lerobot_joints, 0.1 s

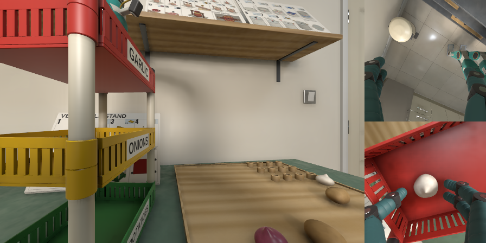R joints 137 44 -101 60 -52 99 95, 532 -108 1211, 0 -1 -100, -60 80 -1, 61, tips 0 -40 145, 12 38 146, -12 38 146. L joints 99 134 -74 115 -66 101 -84, 234 521 1116, 0 0 -100, 0 -100 0, 126, tips 0 75 145, 12 -74 147, -12 -74 147. Torso joints 466. Base. Head -36 0. Camera 180 -53 1088, 81 -59 0, -59 -81 0
{"right_j1.pos": 136.9, "right_j2.pos": 43.8, "right_j3.pos": -101.2, "right_j4.pos": 59.9, "right_j5.pos": -52.4, "right_j6.pos": 99.1, "right_j7.pos": 94.8, "right_grip.pos": 48, "right_thumb_x.pos": 0.0, "right_thumb_y.pos": -39.7, "right_thumb_z.pos": 144.8, "right_index_x.pos": 11.5, "right_index_y.pos": 38.3, "right_index_z.pos": 146.5, "right_middle_x.pos": -11.5, "right_middle_y.pos": 38.2, "right_middle_z.pos": 146.3, "left_j1.pos": 99.4, "left_j2.pos": 134.2, "left_j3.pos": -73.6, "left_j4.pos": 115.1, "left_j5.pos": -65.7, "left_j6.pos": 101.0, "left_j7.pos": -83.9, "left_grip.pos": 100, "left_thumb_x.pos": 0.0, "left_thumb_y.pos": 75.1, "left_thumb_z.pos": 145.4, "left_index_x.pos": 11.5, "left_index_y.pos": -74.0, "left_index_z.pos": 146.6, "left_middle_x.pos": -11.5, "left_middle_y.pos": -74.0, "left_middle_z.pos": 146.6, "t1.pos": 466.2, "forward.pos": 0.0, "left.pos": 0.0, "turn_left.pos": 0.0, "pan.pos": -36.1, "tilt.pos": 0.0}

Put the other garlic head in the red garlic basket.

{"right_j1.pos": 139.2, "right_j2.pos": 43.9, "right_j3.pos": -100.6, "right_j4.pos": 55.0, "right_j5.pos": -52.1, "right_j6.pos": 104.5, "right_j7.pos": 92.0, "right_grip.pos": 49, "right_thumb_x.pos": 0.0, "right_thumb_y.pos": -40.3, "right_thumb_z.pos": 144.9, "right_index_x.pos": 11.5, "right_index_y.pos": 38.7, "right_index_z.pos": 146.5, "right_middle_x.pos": -11.5, "right_middle_y.pos": 38.6, "right_middle_z.pos": 146.3, "left_j1.pos": 99.4, "left_j2.pos": 134.2, "left_j3.pos": -73.5, "left_j4.pos": 115.2, "left_j5.pos": -65.7, "left_j6.pos": 101.0, "left_j7.pos": -83.8, "left_grip.pos": 100, "left_thumb_x.pos": 0.0, "left_thumb_y.pos": 75.1, "left_thumb_z.pos": 145.4, "left_index_x.pos": 11.5, "left_index_y.pos": -74.0, "left_index_z.pos": 146.6, "left_middle_x.pos": -11.5, "left_middle_y.pos": -74.0, "left_middle_z.pos": 146.5, "t1.pos": 466.3, "forward.pos": 0.1, "left.pos": 0.1, "turn_left.pos": 0.0, "pan.pos": -36.1, "tilt.pos": 0.0}
